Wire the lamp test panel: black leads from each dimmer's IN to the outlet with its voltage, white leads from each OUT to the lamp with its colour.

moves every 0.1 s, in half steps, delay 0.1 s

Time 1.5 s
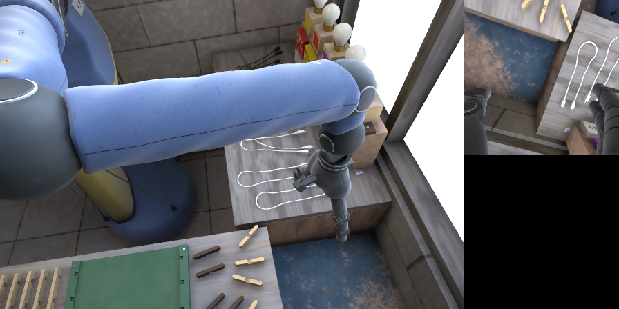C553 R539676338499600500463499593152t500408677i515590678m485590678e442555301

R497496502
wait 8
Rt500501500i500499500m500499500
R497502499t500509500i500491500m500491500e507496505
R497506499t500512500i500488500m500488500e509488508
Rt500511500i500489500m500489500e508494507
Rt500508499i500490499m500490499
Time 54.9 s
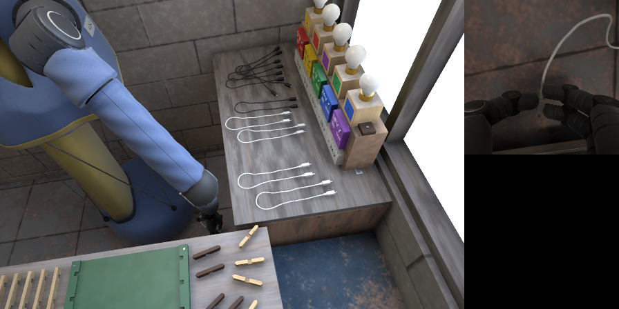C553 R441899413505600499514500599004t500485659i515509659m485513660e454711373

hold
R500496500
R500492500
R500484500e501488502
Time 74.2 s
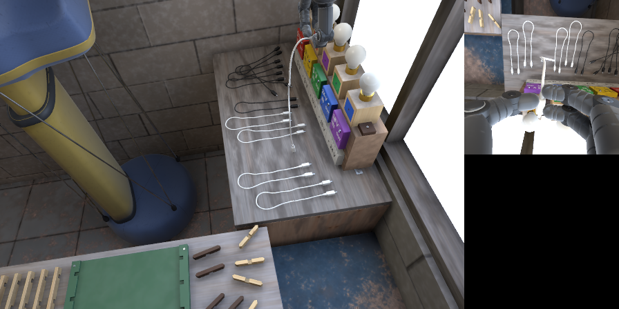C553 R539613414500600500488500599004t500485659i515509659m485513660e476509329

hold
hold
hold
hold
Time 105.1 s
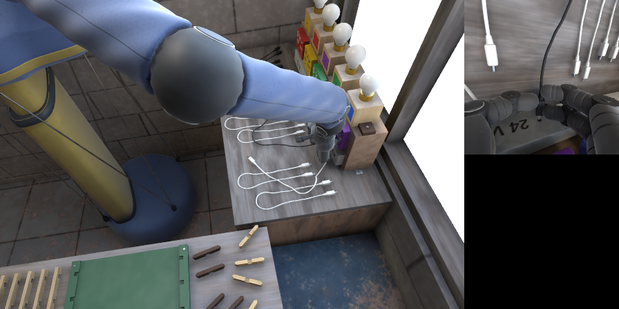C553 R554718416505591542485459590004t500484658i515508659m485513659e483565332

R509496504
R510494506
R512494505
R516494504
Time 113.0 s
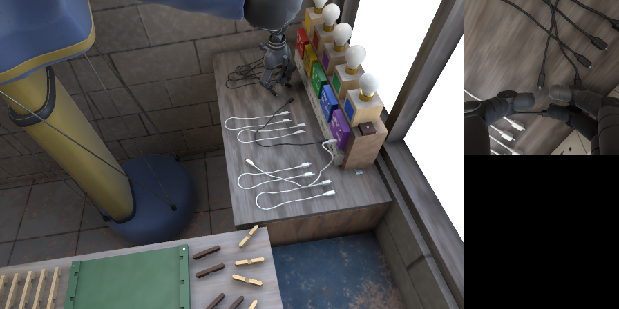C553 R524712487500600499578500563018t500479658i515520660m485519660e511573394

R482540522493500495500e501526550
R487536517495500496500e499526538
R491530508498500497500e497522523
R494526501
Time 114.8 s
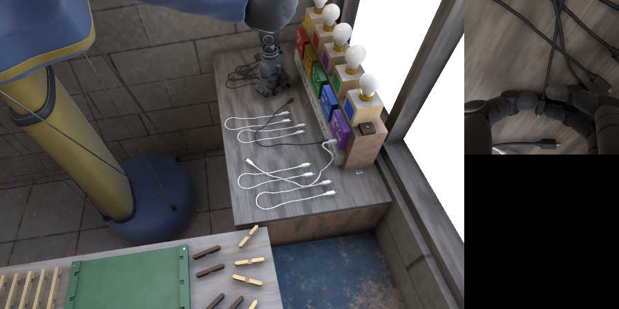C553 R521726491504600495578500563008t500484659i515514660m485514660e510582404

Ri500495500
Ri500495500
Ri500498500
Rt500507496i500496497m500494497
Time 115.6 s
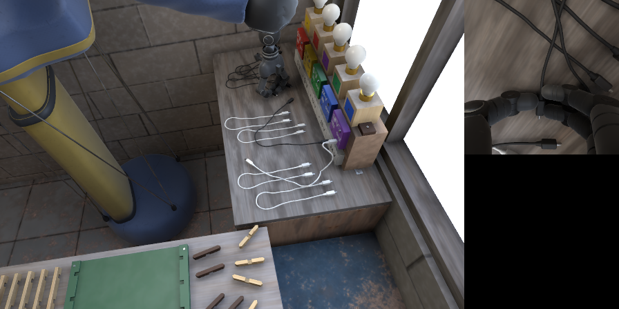C553 R521726491504600495578500563004t500484658i515509659m485513659e510582404

hold
hold
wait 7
R497488499
R496476498
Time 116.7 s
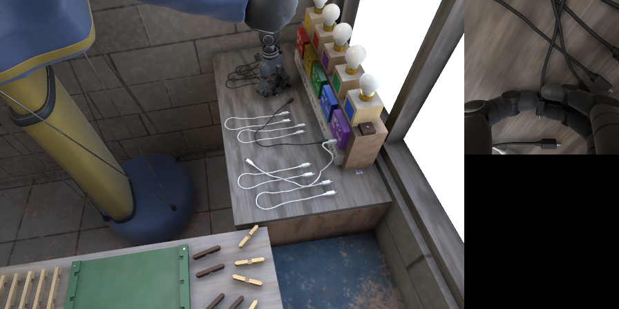C553 R521726491504600495578500563004t500485658i515509659m485513659e510582404

R494452494
R494430490498498501500e508460477
R493412479498492501500e509446472
R485406470497484502500e508438461
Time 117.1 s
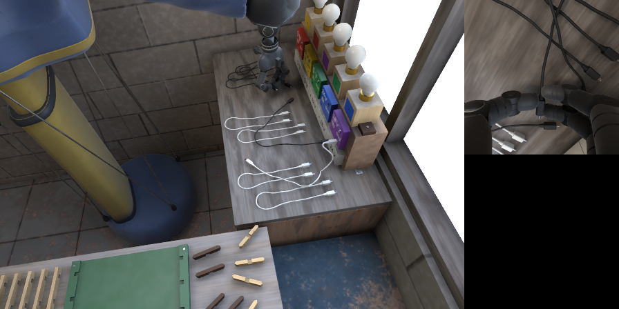C553 R520713488504600495576500565004t500485658i515509659m485513659e511573399

R480410454497478502500e502440448
R476420438496472505500e496446437
R471434422494466506500e491450429
R467446415493462504500
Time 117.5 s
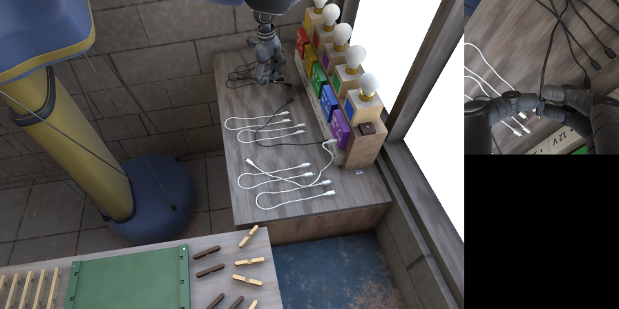C553 R515696475504600493561503579004t500485658i515509659m485513659e511561385

R466458409493460504500
R465464407491460505500
R466472404491460505500
R469478405492458502500e471474422
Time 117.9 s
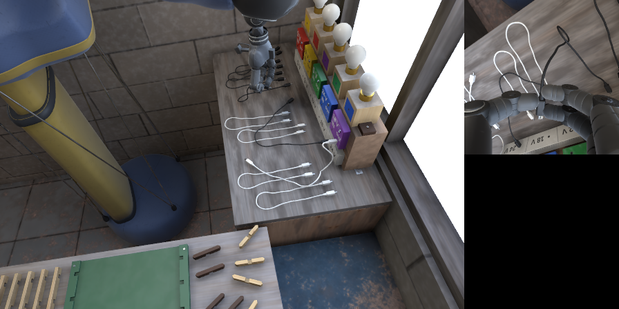C553 R509689458504599490538507592004t500485658i515509659m485513659e507555372

R467488399492458502500e466480420
R468496401492460502500e462488418
R472506399491462501500e459496420
R479512399493462500500e451500415
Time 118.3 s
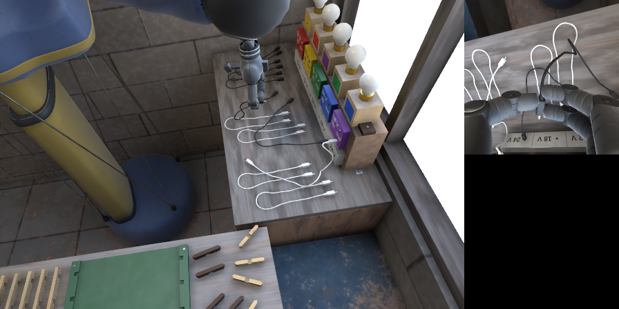C553 R502688433507599487505513599004t500485658i515509659m485513659e498551351

R493520403493466500500e450506420
R513526410493472500500e453508430
R544528428496478500500e462508450
R573524454497486499500e480504473
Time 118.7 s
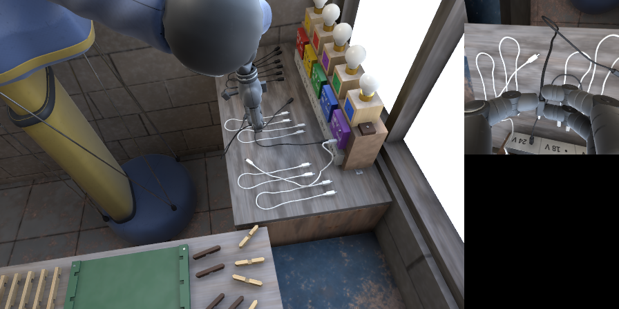C553 R505693414510598485483517597004t500485658i515509659m485513659e488552336

R590518480497492499500e502504503
R604514500e517502522
R606510513e526502538
R606508515e528502541
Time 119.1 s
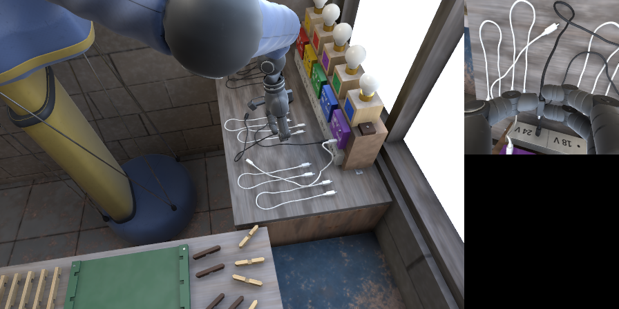C553 R527698412510598484480518596004t500485658i515509659m485513659e491552341

R599508515e526510541
R589508511e523512540
R570508506e518510531
R553506504e514508524
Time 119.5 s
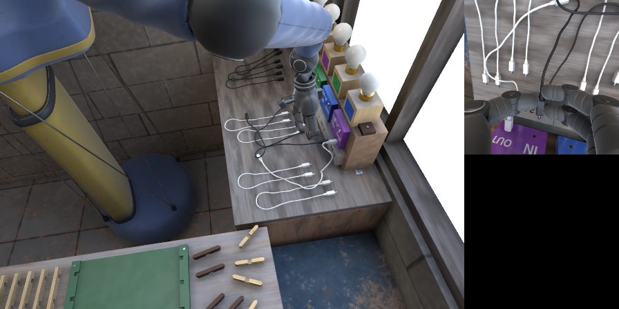C553 R545700414510598484480518596004t500485658i515509659m485513659e495553348

R533504502e509506516
R519498501
R505498501
hold
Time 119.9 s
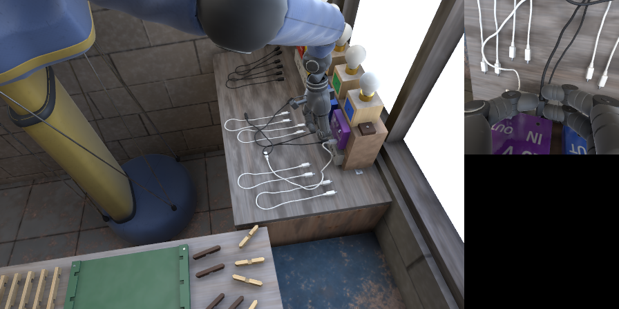C553 R552702414510598484480518596004t500485658i515509659m485513659e498553352

R497496502501500497500
hold
hold
R501498502
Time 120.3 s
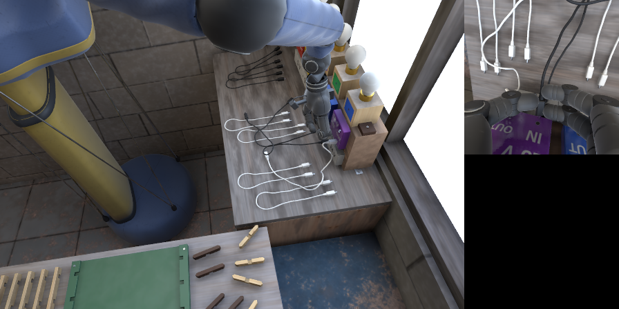C553 R552701414511598484480518596004t500485658i515509659m485513659e498553351

R505498501501502497500
R508498502
R507498500501502497500
R506496503
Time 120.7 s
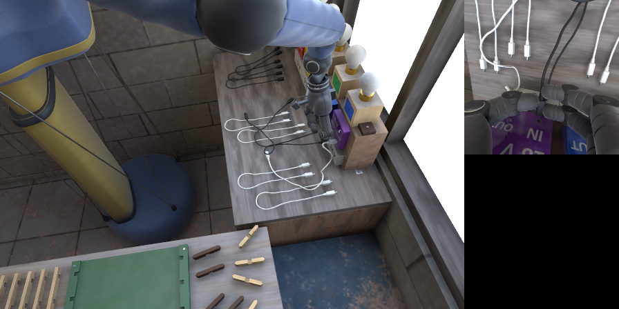C553 R554702415512598485481517597004t500485658i515509659m485513659e498554352

R505496501
R508496502
R508496502
R504496502
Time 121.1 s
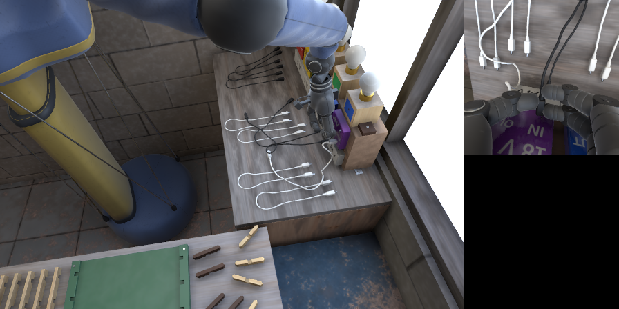C553 R556702415513598485482517597004t500485658i515509659m485513659e498554352

hold
hold
R504494502
R506494503
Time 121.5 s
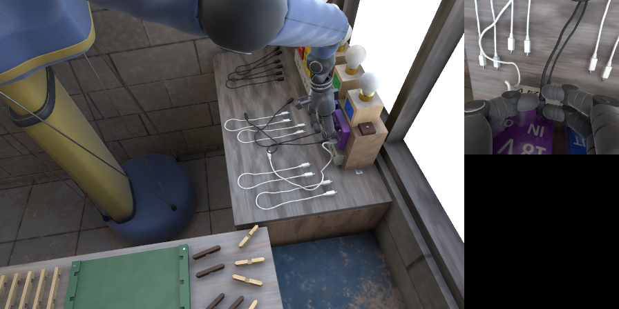C553 R556702415513598485482517597004t500485658i515509659m485513660e498554353

R511494503
R514494504
R514494504
R515494503
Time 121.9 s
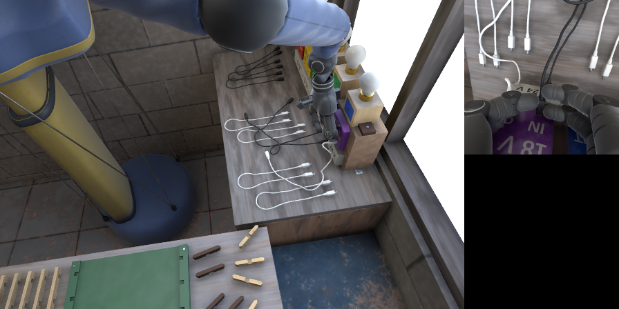C553 R558702415513598485482517597004t500485658i515509659m485513660e499554354

R514494504
hold
hold
hold
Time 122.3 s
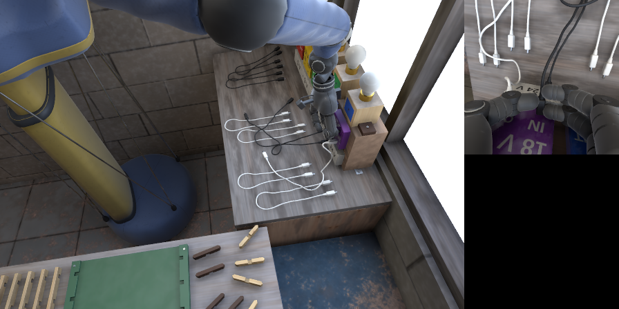C553 R558702415513598485482517597004t500485658i515509659m485513660e499555354

hold
hold
hold
hold
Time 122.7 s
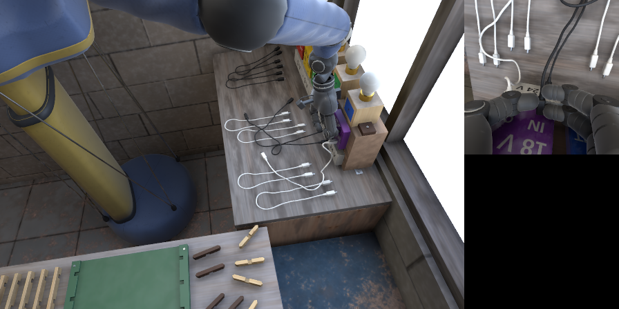C553 R558702415513598485482517597004t500485658i515509659m485513660e499555354

hold
hold
hold
hold
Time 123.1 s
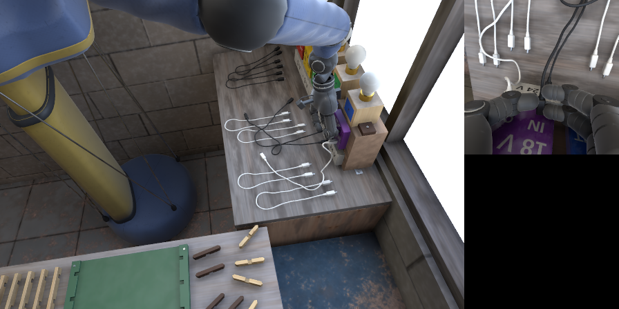C553 R558702415513598485482517597004t500485658i515509659m485513660e499555354

R498496501
hold
hold
hold
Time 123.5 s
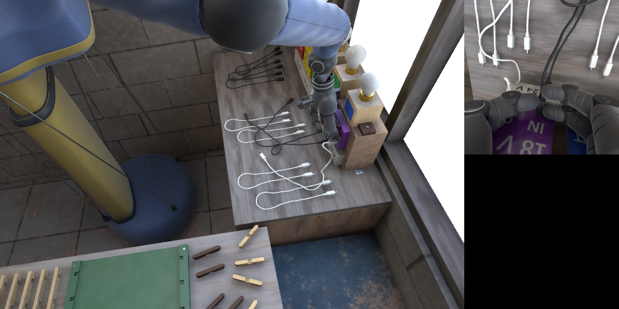C553 R558702415513598485482517597004t500485658i515509659m485513660e499555353

hold
R496494500
hold
R496496500
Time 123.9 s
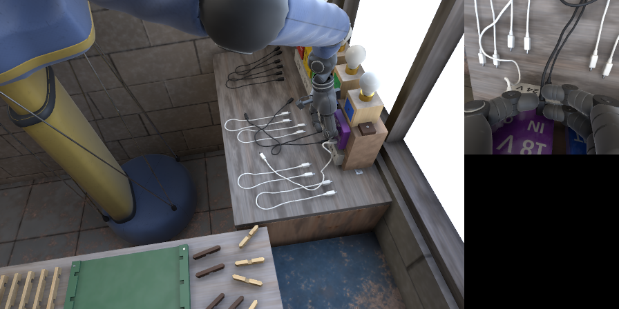C553 R558702415513598485482517597004t500485658i515509659m485513660e498555353

hold
Ri500487493m500486493
Rt500510494i500494497m500492496
Rt500501499i500504500m500501499
Rt500496500i500509501m500505500
Rt500495501i500509501m500505500
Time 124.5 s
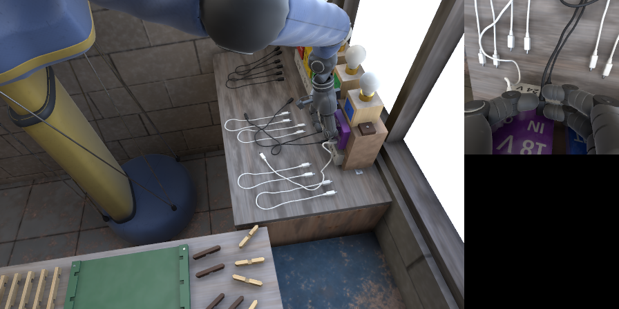C553 R558702415513598485482517597005t500485658i515510659m485514660e498554353

Ri500508501m500504500
Rt500498500i500503500m500502500
Rm500500501
R501496502i500499500m500499500
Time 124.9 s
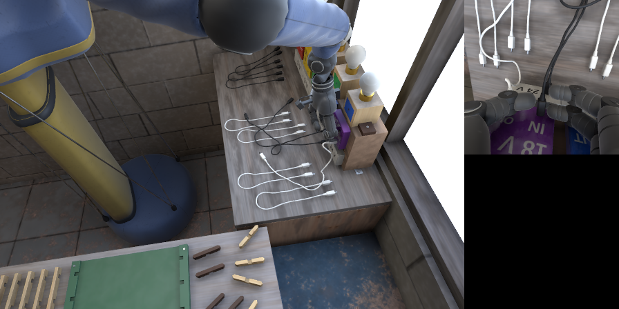C553 R557702415513598485482517597017t500480659i515519660m485519660e498554353

R506496503
R506494503t500501500
R497492502
R488486503
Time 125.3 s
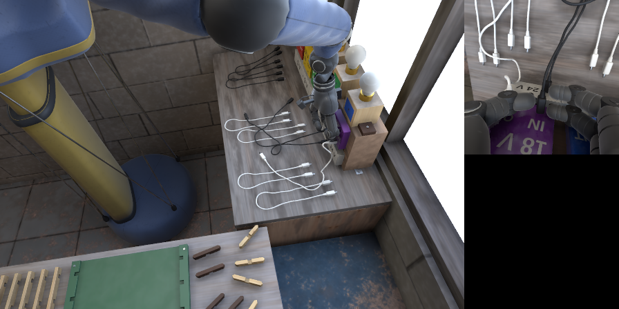C553 R558702415513598485482517597016t500480658i515518660m485518660e499554353

R481478506
R473472518
R459468537
R450476554499498503500e513492523
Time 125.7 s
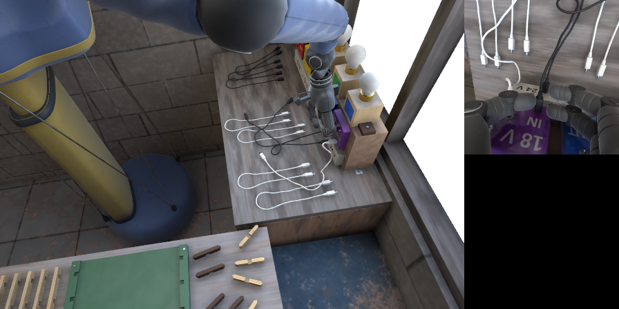C553 R554697418513598485482517597015t500481658i515518660m485518660e498553352

R452504569500494507500
R463534572500492512500
R480558562501492513500
R495564547500494512500
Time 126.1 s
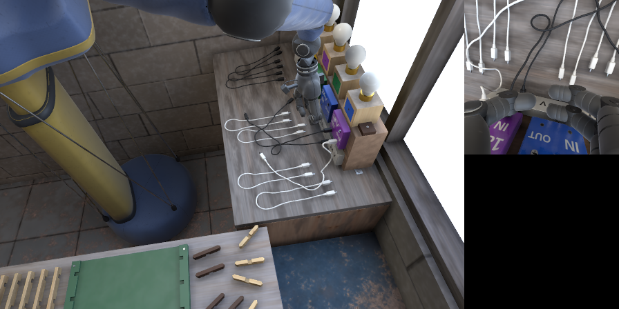C553 R545701432508599485477516596015t500481658i515518660m485518660e503557363

R500552528500496507500
R501530513
R498510504e503508512
hold
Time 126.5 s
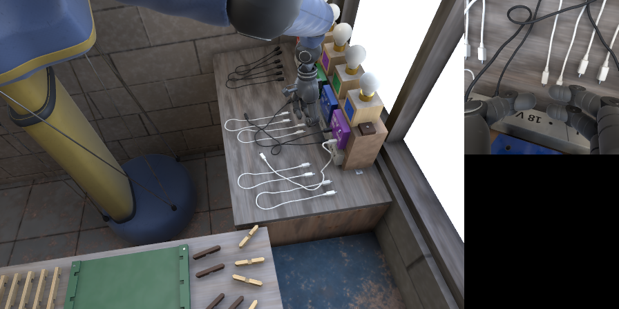C553 R546711437504599485473515595015t500481658i515518660m485518660e506561370

hold
hold
R490504499504500500500t500497500i500502500m500502500
R478512494509500499500
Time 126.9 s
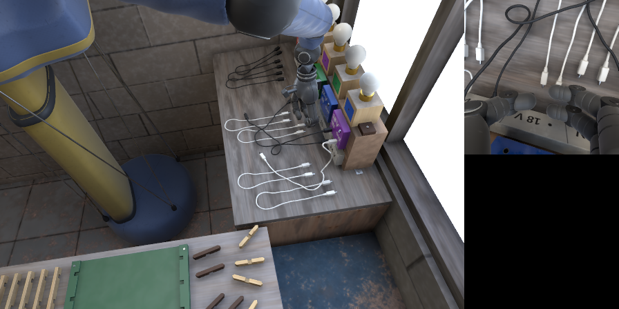C553 R546711437504599485473515595015t500481658i515518660m485518660e506561370

R463524487515502498500m500502500
R454530485519504496500
R456534484519504496500
R465532488514502496500
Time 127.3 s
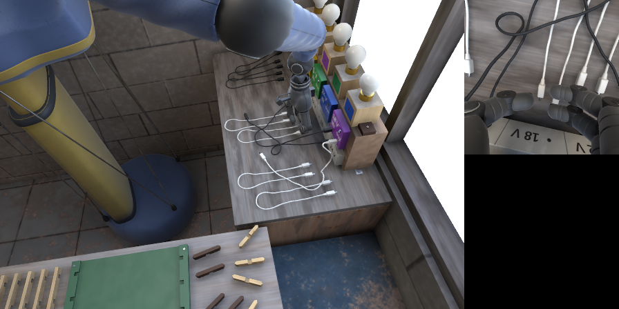C553 R538717434505600496475505597020t500478658i515520660m485520660e499565357

R478530494510502497500
R489526502e496516498
R496520500
R498510501
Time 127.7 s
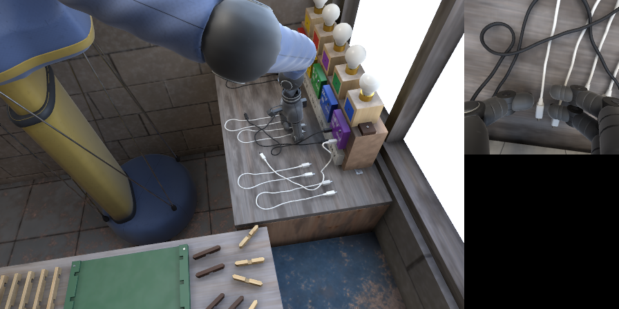C553 R535724434507600502477500597020t500478658i515520660m485520660e497568354

R498504492500504500500
R498500485500508500500
R500498479500512500500
R500496477500516500500
